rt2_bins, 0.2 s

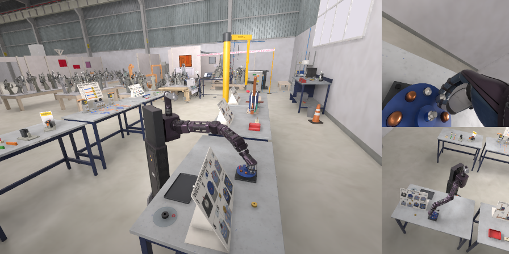R 216 -786 64, 0 0 -100, 12 -99 0, 8, tips 12 28 104, 21 49 106, 4 49 105, -9 36 47, -18 35 43. Base. Camera -630 -1393 743, 51 78 -35, 83 -56 -4

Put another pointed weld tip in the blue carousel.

0 129 128 125 128 128 128 255 128 128 128 128 128 128 128 128 128 128 128 128 128 128 128 128 128 128
